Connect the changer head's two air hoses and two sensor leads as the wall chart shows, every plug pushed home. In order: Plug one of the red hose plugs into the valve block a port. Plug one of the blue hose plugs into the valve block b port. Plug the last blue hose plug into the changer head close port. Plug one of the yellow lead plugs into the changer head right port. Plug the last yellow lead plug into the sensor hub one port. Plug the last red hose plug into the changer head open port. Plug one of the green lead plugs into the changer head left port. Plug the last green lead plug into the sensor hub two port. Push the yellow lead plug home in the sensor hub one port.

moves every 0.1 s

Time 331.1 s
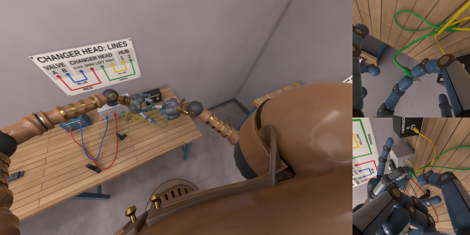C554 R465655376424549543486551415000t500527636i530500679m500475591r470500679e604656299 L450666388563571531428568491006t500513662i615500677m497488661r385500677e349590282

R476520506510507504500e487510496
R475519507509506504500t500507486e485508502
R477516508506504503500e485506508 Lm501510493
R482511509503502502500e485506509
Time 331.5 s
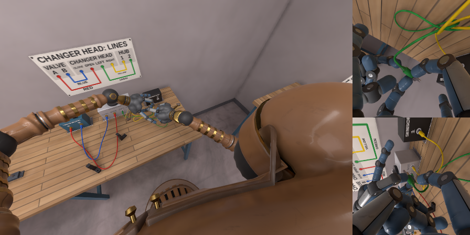C554 R455663380426540554476560423000t500528636i530500679m500475592r470500679e599659300 L450666388563571531428568491006t500513662i615500677m498488661r385500677e349590282

R487507507e486506506 L500500499
R494503503
hold
R500499499
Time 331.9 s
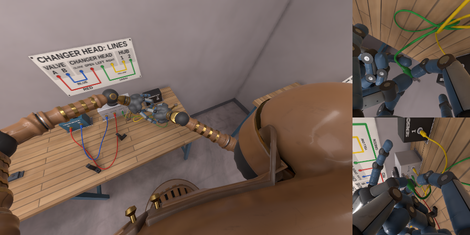C554 R451665382426539555475560424000t500528636i530500679m500475591r470500679e596660301 L450666388563571531428568491006t500513662i615500677m498488661r385500677e349590282

hold
hold
Rt500507486
Rt500507487
Ri498500499r503500500
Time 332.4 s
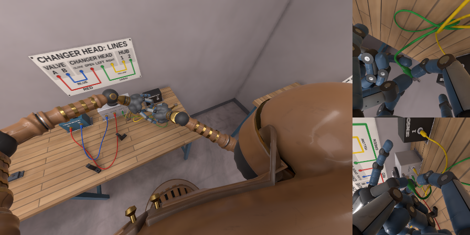C554 R451665382426539555475560424000t500528637i530500679m500476592r470500679e596660301 L450666388563571531428568491006t500513662i615500677m498488661r385500677e349590282

Rt500507486i493500500r507500500
Rt500506485 Lt500493495m501509493
Ri493500500r507500500
Ri493500500r507500500
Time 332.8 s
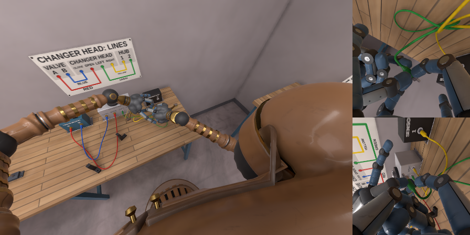C554 R451665382426539555475560424000t500528636i522500679m500475591r478500679e596660301 L450666388563571531428568491006t500513662i615500677m499488661r385500677e349590282

Ri493500500r507500500
Ri493500500r507500500
Rt500507486i492500498r507500499
Ri492500498r509500497
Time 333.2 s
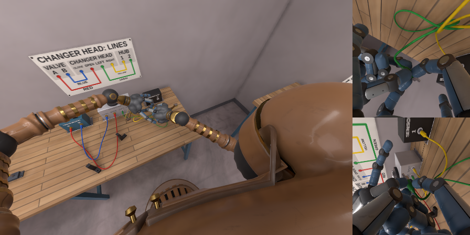C554 R451665382426539555475560424000t500527636i516500680m500475592r486500679e596660301 L450666388563571531428568491006t500513662i615500677m499488661r385500677e349590282

Ri491499497r510500496
Ri491499497r510499496
Ri490499496r511499495
R500499499r513499494 Lm502510493
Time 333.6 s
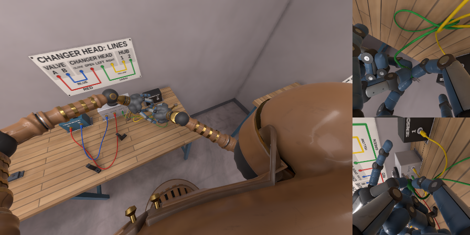C554 R451665382426539555475560424000t500528636i516500681m500475591r488500679e596660301 L450666388563571531428568491006t500513662i615500677m499488661r385500677e349590282

Rr515499492 Lt500492493m502512491
Rr515499491 Lt500496497m501506496
Lt500501500m499500500
Lm500499500
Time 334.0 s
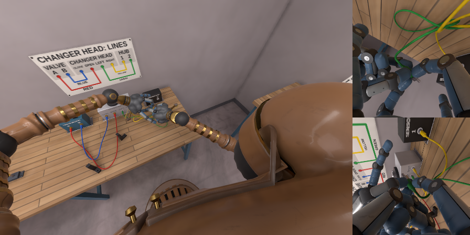C554 R451665382426539555475560424000t500528636i517500682m500476592r490500678e596660301 L450666388563571531428568491007t500514662i615500677m499487662r385500677e349590282

Lt500502500m500498500
Lt500502500m500498499
Lt500504500i502500499m500496499r498500499
Lt500507501i514500493m501492501r485500492
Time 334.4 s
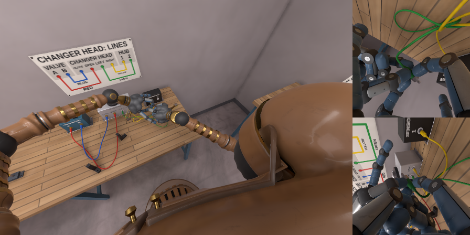C554 R451665382426539555475560424000t500528636i518500682m500476592r491499678e596660301 L450666388563571531428568491014t500518662i617500676m499484661r383500677e349590282

Li521500489r480500489
Li517500490r480500488
Li515500489r484500489
Li511500491r490500492
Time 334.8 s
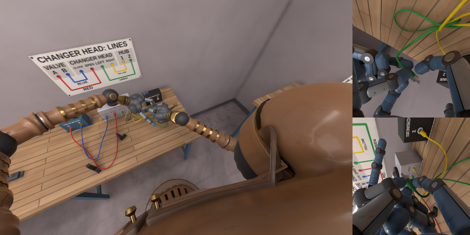C554 R451665382426539555475560424000t500528636i518500682m500476592r491499678e596660301 L450666388563571531428568491025t500522663i639500663m500478663r359500662e349590282

Lr494500495
L495493496i504500496r496500496
L488485493i502500498
L478479488500497500500e485486484
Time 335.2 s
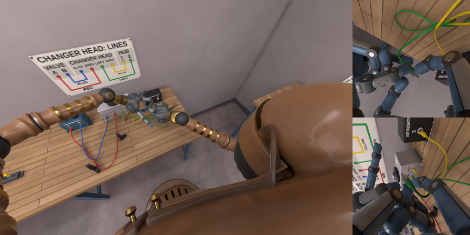C554 R451665382426539555475560424000t500528636i518500682m500476592r491499678e596660301 L446662386563571531428568491025t500522663i645500658m500478663r358500661e347588279

L471478483498492500500e481476480
L469481483496488501500r497500497
L472487484495486501500
R502500503501500497500 L475491485495484501500e489469485
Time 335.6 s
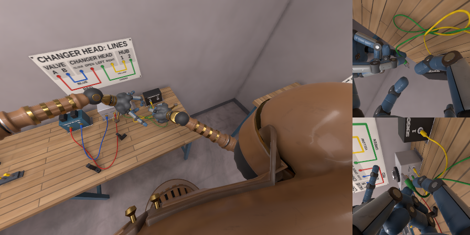C554 R451665383426539555475560424000t500528636i518500682m500475592r491499678e596660301 L433655379555574539431566472025t500522663i646500658m500478663r359500662e339575270

R504500509502499494500 L476494486494484500500r497500497e491466487
R505501515502498490500e500496513 L477494486494484500500e494468488
R507503521503498487500e498487535 L477494486494484500500r497500497e495472487
R507502523503499485500 L479494487495485499500r494500495e495476487
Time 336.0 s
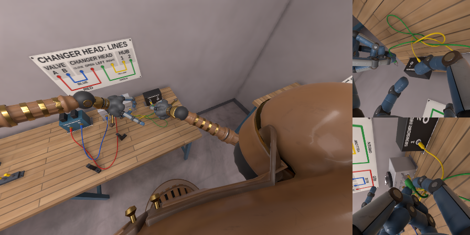C554 R454666391432549555488566426000t500528636i518500683m500476592r491498678e596656311 L422653374545577545441563450025t500522663i646500658m500478663r361500663e335559264

R507502524504499484500 L482495489496487499500e497482490
R507502524504499483500 L486495490497490499500r495500496e497487491
R507502524503499483500 L489496492497493499500r497500497e499492495
R507503524503499484500 L494498495498496500500e499496497
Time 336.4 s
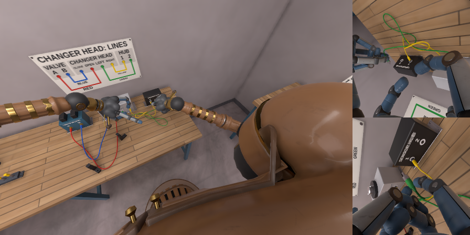C554 R457668402445562556507571430000t500528636i518501683m500476592r492497677e594646329 L415651370539579547450562439025t500522663i646500658m500478663r355500658e334552259

R507503524503500484500 L498499498500498500500
R507504524503500483500
R507506524502500483500
R505513524502501485500
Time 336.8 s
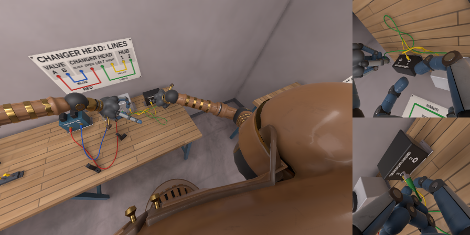C554 R461672414462571559525569432000t500528636i518502683m500476592r492497677e589635344 L415651370539579548451562439025t500522663i646500658m500478663r354500657e334552258

R503523523502501486500
R502529518502501490500
R500531511
R499528504500500499500
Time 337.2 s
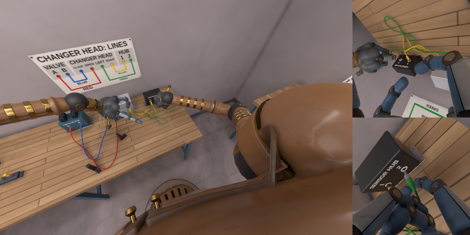C554 R461685421471574560533567433000t500528636i518502683m500476592r492496677e583632349 L415651370539579548451562439025t500522663i646500658m500478663r354500657e334552258

R499521502
R500512501
R500505499
hold
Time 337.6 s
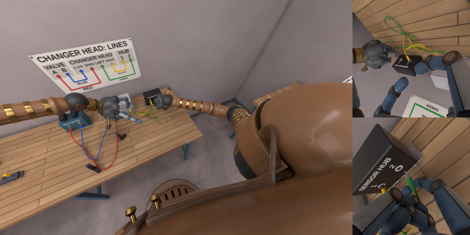C554 R461690421471574560533567433000t500528636i518502683m500476592r492496677e581634348 L415651370539579548451562439025t500522663i646500658m500478663r354500657e334552258

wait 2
L501499499
R501499500
R501498501
L502499499
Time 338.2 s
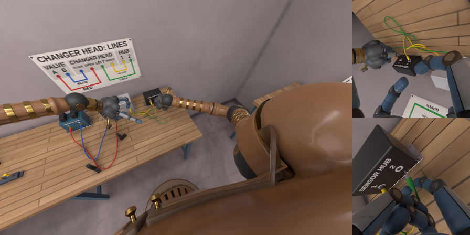C554 R461690422471574560533567433000t500527636i518502683m500476592r492496677e581634349 L415651370539579548451562439025t500522663i646500658m500478663r354500657e334552258

hold
hold
hold
L500500499
R500500500499497499500
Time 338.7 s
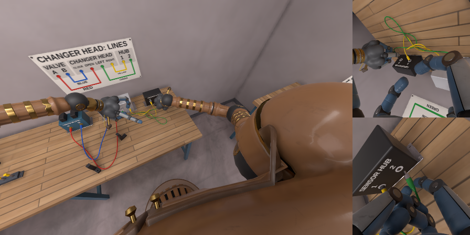C554 R461690422471575560533567433000t500528636i518502683m500476592r492496677e581634349 L415651370539579548451562439025t500522663i646500658m500478663r354500657e334552258

R499500500498494499500
R498499500498493499500 L501499499
R499499501498493499500
R499499502
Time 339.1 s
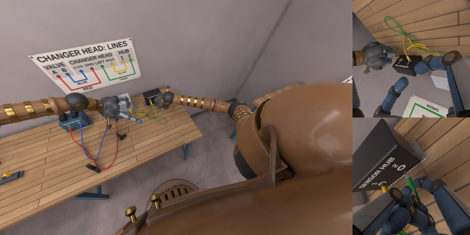C554 R460690423467577555541564435000t500528636i518502683m500476592r492496677e583630351 L416651370539579548451562439025t500522663i646500658m500478663r354500657e334552258

R498499502499498500500
R498498503
R499498503e495501501
R499499501
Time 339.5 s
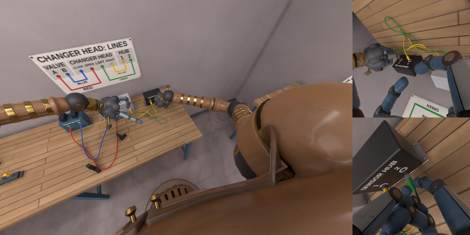C554 R459690424466577554541563435000t500528636i518502683m500476592r492496677e582629352 L416651370539579548451562439025t500522663i646500658m500478663r354500657e334552258

R500500500
hold
R501499499
hold
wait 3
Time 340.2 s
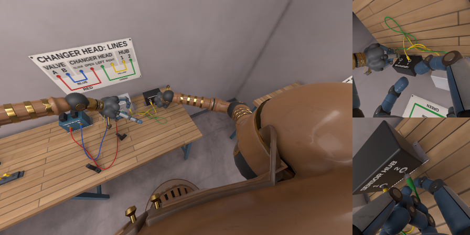C554 R459690424466577554541564435000t500528636i518502683m500476592r492496677e582629352 L416651370539579548451562439025t500522663i646500658m500478663r354500657e334552258

R500499500
R499499500501500500500
R499498501
R499499502
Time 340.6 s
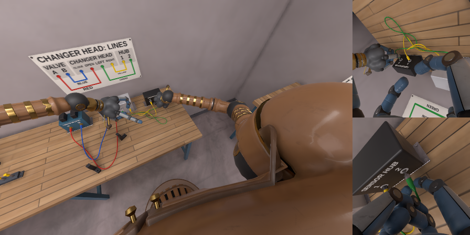C554 R458690425466577554541564435000t500528636i518502683m500476592r492496677e581629352 L416651370539579548451562439025t500522663i646500658m500478663r354500657e334552258

R499499503
R499499503
R499498503
R499498504
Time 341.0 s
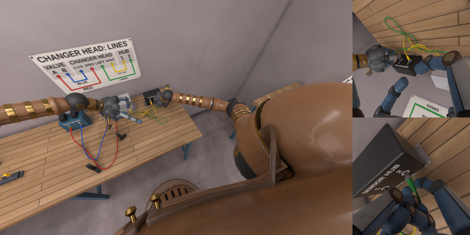C554 R458690426466577554541564435000t500527636i518504683m500476592r492498677e580629353 L416651370539579548451562439025t500522663i646500658m500478663r354500657e334552258

R499499505
R498499505
hold
hold
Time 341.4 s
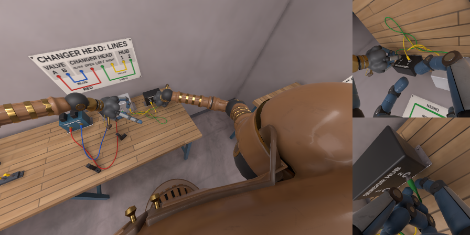C554 R457690427466577554541564435000t500528636i518506683m500476592r493500677e579628354 L415651370539579548451562439025t500522663i646500658m500478663r354500657e334552258

R500499502
hold
Ri507492501r493500501
Ri507488500
Ri507488500r493500501
Rt500507488i507497500r493500501
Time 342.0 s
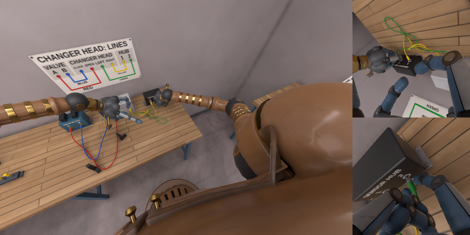C554 R457690428466577554541564435000t500527636i524494683m500476592r486500677e579628354 L416651370539579548451562439025t500522663i646500658m500478663r354500657e334552258

Ri507504500r493500500
Ri503506499r493500500
Ri499505498r492500501
Ri496502497r495500502
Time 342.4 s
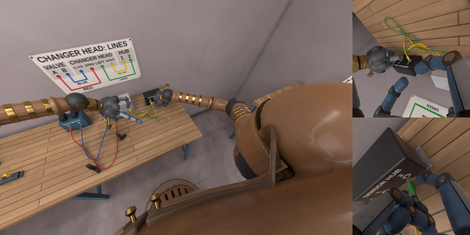C554 R457690428466577554541564435000t500528637i528499682m500476592r478500678e579628354 L416651370539579548451562439025t500522663i646500658m500478663r354500657e334552258

hold
Rt500506486
Rt500506485i499500499
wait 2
R502501496501504501500
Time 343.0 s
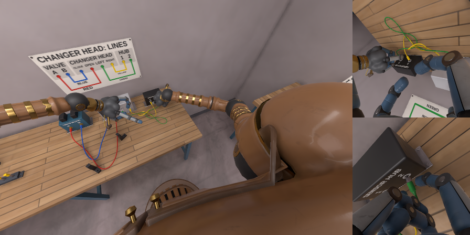C554 R457690428466577554541564435000t500528636i525500679m500475591r475500679e579628354 L416651370539579548451562439025t500522663i646500658m500478663r354500657e334552258

R505502493502507501500
R505502491502507501500
R505502492502507501500t500507487
R503501495
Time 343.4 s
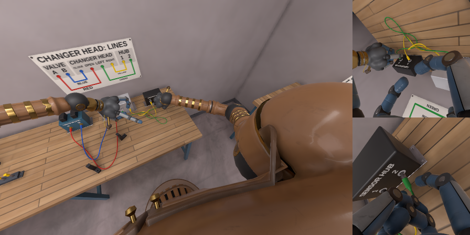C554 R459691425470575560533566433000t500528636i525500679m500475592r475500679e579634350 L416651370539579548451562439025t500522663i646500658m500478663r354500657e334552258

Rt500507486
Rt500507485
hold
R501499499i493500500r507500500
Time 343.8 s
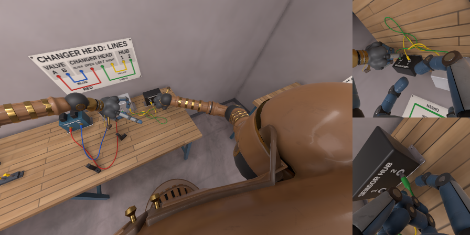C554 R459691425471575560533567433000t500528636i525500679m500475591r476500679e579634349 L416651370539579548451562439025t500522663i646500658m500478663r354500657e334552258

hold
Ri493500500r507500500
Rt500507486i493500499r508500498
Rt500507487i492500498r510500497
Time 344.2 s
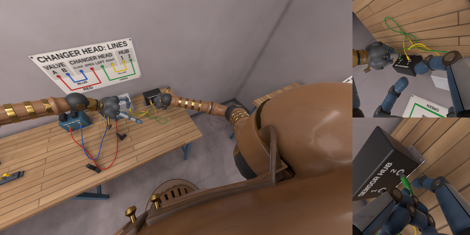C554 R460691425471575560533567433000t500528637i516500679m500476592r485500679e579634349 L416651370539579548451562439025t500522663i646500658m500478663r354500657e334552258

Ri491500497r510500496
Ri490500496r510500496
Rt500506485i490500496r511500495
Ri490501496r511500495
Ri489501495r513500493
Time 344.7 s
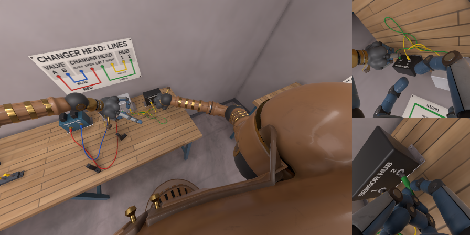C554 R459691425471575560533567433000t500527636i510500678m500476592r490500678e579634349 L416651370539579548451562439025t500522663i646500658m500478663r354500657e334552258

Rt500507488i486501492r515500491
Ri485500491
Rr515499491
Rr515498491
R501498500
R501497502
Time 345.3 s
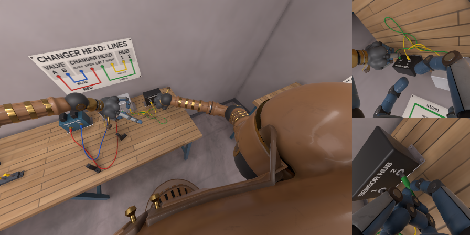C554 R460691425471575560533567433000t500528637i510500678m500476592r490500678e579634349 L416651370539579548451562439025t500522663i646500658m500478663r354500657e334552258

R500497503
R499498505
R498498506
R498498507
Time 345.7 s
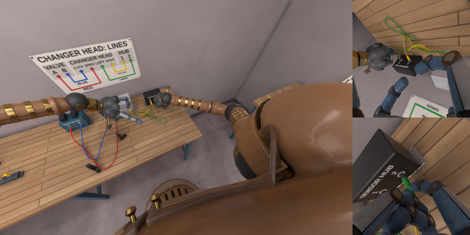C554 R459690426471575560533566433000t500528637i510504678m500476592r490504678e578633351 L415651370539579548451562439025t500522663i646500658m500478663r354500657e334552258

R498498508i489494493r512494493
R497498508t500506486i485490491r515490491
Rt500506485i485489491r515489491
hold
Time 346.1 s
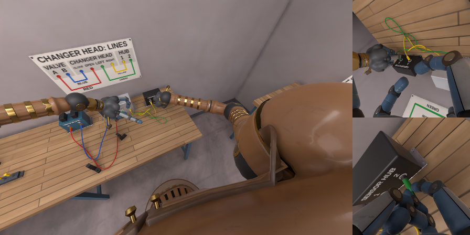C554 R458690427471575559533566433000t500527636i510503678m500476592r490503678e577633352 L415651370539579548451562439025t500522663i646500658m500478663r354500657e334552259

Rt500506488
Ri485490491
hold
R500499503
R501500500
R501500499
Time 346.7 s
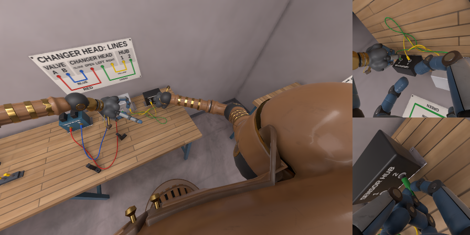C554 R459691427471575560533566433000t500528637i510500678m500476592r490500678e578633351 L415651370539579548451562439025t500522663i646500658m500478663r354500657e334552258

R501499498
R501499498
hold
R500498499
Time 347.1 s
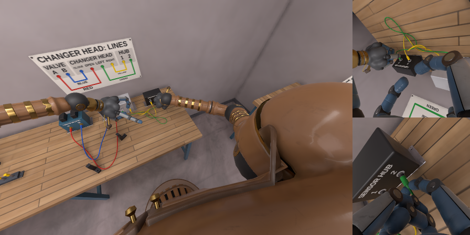C554 R460691425471575560533566433000t500528637i510496678m500476592r490496678e579634350 L415651370539579548451562439025t500522663i646500658m500478663r354500657e334552258

hold
hold
Rt500507485i507500501r493500501
Rt500507486
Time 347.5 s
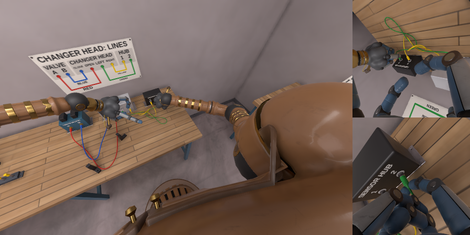C554 R460691425471575560533567433000t500527636i512496678m500476592r487496678e579634350 L416651370539579548451562439025t500522663i646500658m500478663r354500657e334552258

Rt500506488i507500501r493500501
Ri507500500r493500500
Rt500506488i507502500r493502500
Rt500507487i507503500r493503500
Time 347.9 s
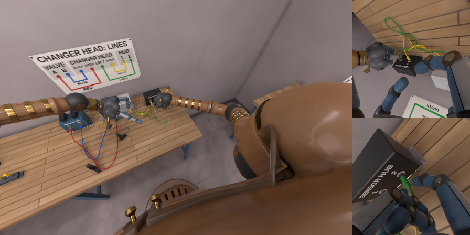C554 R459691425471575560533567433000t500528637i520497678m500476592r479497678e579634350 L416651370539579548451562439025t500522663i646500658m500478663r354500657e334552258

Rt500507486i507503500r493503500
Rt500506485i508502501r492502500
Rt500506485
Ri504501501
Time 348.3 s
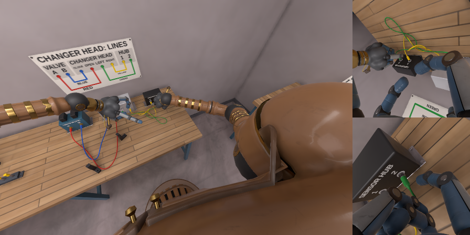C554 R459691425471575560533567433000t500528636i528499679m500475591r471499678e579634350 L416651370539579548451562439025t500522663i646500658m500478663r354500657e334552258

hold
hold
R503489495t500507486 L490498492t500506500m500494500
R505477490t500507487 L479496483t500507500m500493500
R506467486 L469495476500500500500e488498467
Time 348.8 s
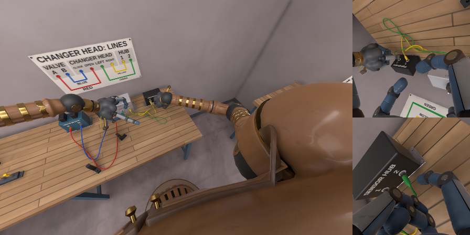C554 R460686423471574560533567433000t500528637i529500679m500475592r470499678e581632350 L411650366539579548451562439034t500527663i646500658m500473663r354500657e332552252

R507461482t500507486 L463495472e488500462
R509460478t500507485 L460495470e488506457
R511462475 L459495469e489510454
R512463472e510494500 L459495470e491512453
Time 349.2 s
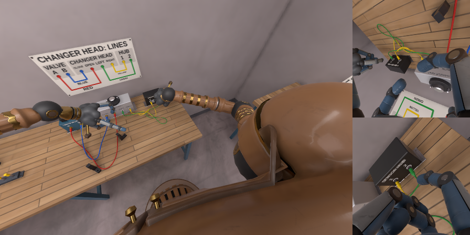C554 R465669414471574560533567433000t500528636i529500679m500475591r470500678e587628351 L393648354539579548450562439039t500529662i646500658m500471663r354500657e326552232

R512466469 L459494471e494512455
R512470467 L460495470e496514455
R513472467t500507487 L459495470e498514457
R512475470 L460495471e500514459
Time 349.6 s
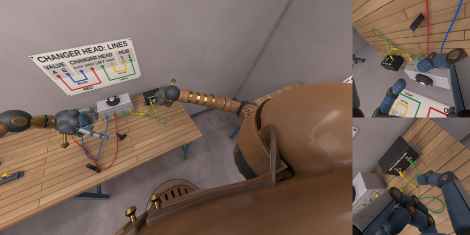C554 R470655400471574560533567434000t500528637i529500679m500476592r470500678e592626350 L374646341539579548451562439039t500529662i646500658m500471663r354500657e325557211

R510479474 L461495472e502513465
R508484480 L465495475e503509470
R506489486t500506485 L470496478
R503494493 L477496483
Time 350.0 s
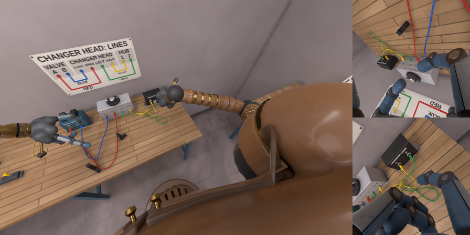C554 R473647392471574560533567433000t500528637i529500679m500476592r470500678e594624350 L358644330539578548451562439039t500529662i646500658m500471663r354500657e326561195

R502498498 L483497488
L492499494
hold
Rt500507486
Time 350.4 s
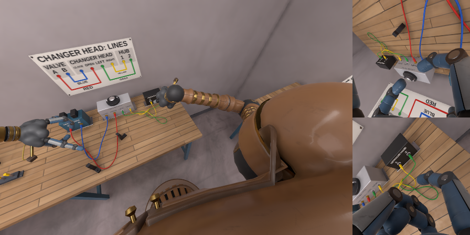C554 R474647391471575560533567433000t500527636i529500679m500475592r470500678e594624350 L353643327539578548451562439039t500529662i646500658m500471663r354500657e327563191

hold
hold
hold
R494506505
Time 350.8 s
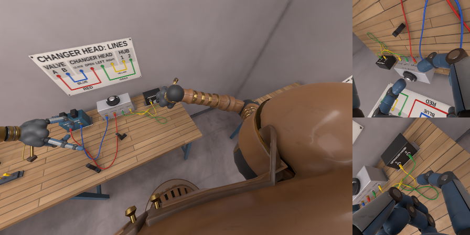C554 R473647391471574560533567433000t500528636i529500679m500475592r470500678e594624350 L353643327539579548451562439039t500529662i646500658m500471663r354500657e327562191

R486514512
R479521519
R475526523
R473528525
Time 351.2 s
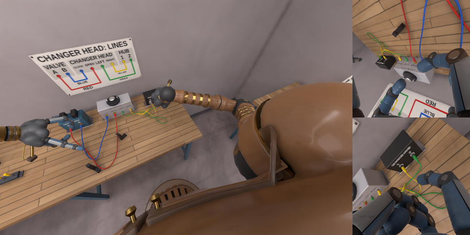C554 R463658400472575560533566433000t500528636i529500679m500476592r470500678e586626353 L353643327539579548451562439039t500529662i646500658m500471663r354500657e327562191

R472528525501500501500t500507487
R472528524
R473529524
R476532523
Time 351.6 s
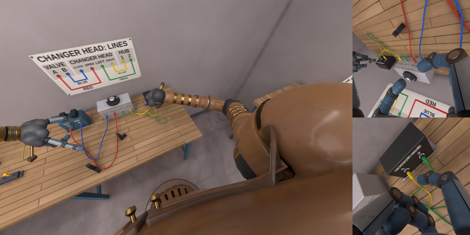C554 R450671412472575560533566433000t500528637i529500679m500476592r470499678e574628356 L354643327539579548451562439039t500529662i646500658m500471663r354500657e327562191

R480534521t500506485
R487533515e483512495
R494531509
R498525505
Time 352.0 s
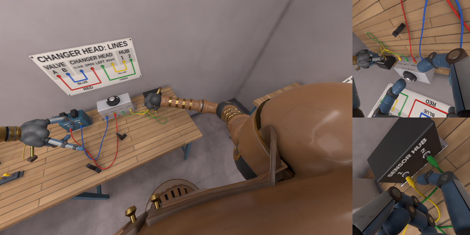C554 R444687418472575560533566433000t500527636i529500679m500475592r470500678e567633355 L354644326539579548451562439039t500529662i646500658m500471663r354500657e327562191

R500519503
R500510501t500507486
hold
hold
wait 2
